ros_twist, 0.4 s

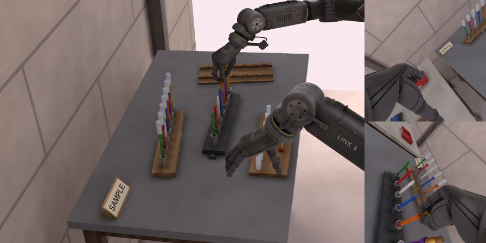R 550 -211 946, 17 2 -99, 64 75 13, 0, tips 8 32 103, 20 40 104, 6 49 105, -8 36 47, -18 35 43. L 361 438 1117, 0 0 -100, -100 0 0, 81, tips 13 10 103, 18 -89 104, 3 -90 105, -11 -90 102, -24 -88 86. Base. Camera 217 1435 1929, 23 -80 -56, -97 -22 -9

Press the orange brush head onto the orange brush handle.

right_twist: {linear: {x: 0.000, y: 0.000, z: 0.011}, angular: {x: 0.00, y: 0.00, z: 0.00}}
right_gripper: {position: 0.000}
right_thumb: {thumb_x: 0.000, thumb_y: 0.000, thumb_z: 0.000}
right_index: {index_x: 0.000, index_y: 0.000, index_z: 0.000}
right_middle: {middle_x: 0.000, middle_y: 0.000, middle_z: 0.000}
right_ring: {ring_x: 0.000, ring_y: 0.000, ring_z: 0.000}
right_little: {little_x: 0.000, little_y: 0.000, little_z: 0.000}
left_twist: {linear: {x: 0.001, y: 0.000, z: 0.000}, angular: {x: 0.00, y: 0.00, z: 0.00}}
left_gripper: {position: 0.081}
left_thumb: {thumb_x: 0.000, thumb_y: 0.000, thumb_z: 0.000}
left_index: {index_x: 0.000, index_y: 0.000, index_z: 0.000}
left_middle: {middle_x: 0.000, middle_y: 0.000, middle_z: 0.000}
left_ring: {ring_x: 0.000, ring_y: 0.000, ring_z: 0.000}
left_little: {little_x: 0.000, little_y: 0.000, little_z: 0.000}
cmd_vel: {linear: {x: 0.000, y: 0.000}, angular: {z: 0.000}}
